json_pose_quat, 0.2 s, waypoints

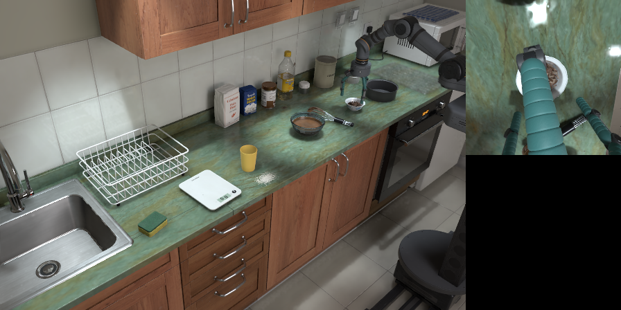R 669 53 972, 0 0 -100, -84 -54 0, 128. Base. Camera -535 1920 2041, 63 -53 -56, -64 -77 0
{"arm": {"position": [0.669, 0.053, 0.972], "rotation": [0.003, 0.878, -0.478, 0.000], "gripper": 0.128}, "base": [0.000, 0.000, 0.000]}

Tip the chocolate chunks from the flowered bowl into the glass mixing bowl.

{"arm": {"position": [0.669, 0.053, 0.971]}}
